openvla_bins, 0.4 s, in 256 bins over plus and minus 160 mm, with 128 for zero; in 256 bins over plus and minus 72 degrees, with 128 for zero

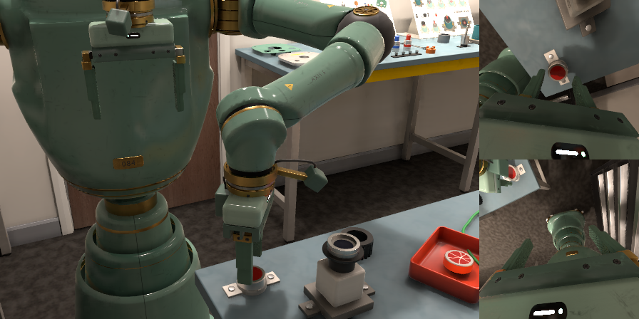R -150 -80 688, 0 91 42, -96 12 -26, 110. L 15 145 659, 0 91 42, -23 41 -88, 54. Camera 453, 0 -91 -42

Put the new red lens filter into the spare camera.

128 128 128 128 128 128 255 129 132 131 128 128 128 125
